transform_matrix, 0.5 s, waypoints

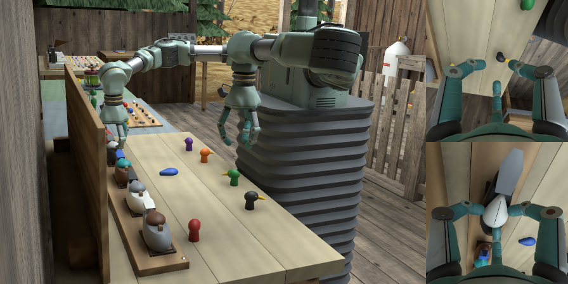R 607 -188 63, -1 -2 -100, -96 27 0, 42, tips 0 -32 135, 25 13 133, -23 13 132. L 341 225 185, -1 0 -100, -71 -70 0, 46, tips 0 31 146, 27 -16 146, -27 -16 146. Base. Camera 829 1242 507, -36 -89 -28, -93 36 4
right matrix: -0.270 -0.963 -0.006 0.607 -0.963 0.270 -0.018 -0.188 0.019 0.001 -1.000 0.063; gripper: 0.042; thumb: 0.000 -0.032 0.135; index: 0.025 0.013 0.133; middle: -0.023 0.013 0.132
left matrix: 0.701 -0.713 -0.006 0.341 -0.713 -0.701 0.002 0.225 -0.006 0.003 -1.000 0.185; gripper: 0.046; thumb: 0.000 0.031 0.146; index: 0.027 -0.016 0.146; middle: -0.027 -0.016 0.146
base: 0.000 0.000 0.000

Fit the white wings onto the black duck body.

right matrix: -0.270 -0.963 -0.007 0.607 -0.963 0.270 -0.018 -0.188 0.019 0.002 -1.000 0.085; gripper: 0.043; thumb: 0.000 -0.033 0.135; middle: -0.024 0.012 0.133
left matrix: 0.701 -0.713 -0.006 0.340 -0.713 -0.701 0.001 0.225 -0.005 0.003 -1.000 0.185; gripper: 0.047; index: 0.027 -0.016 0.147
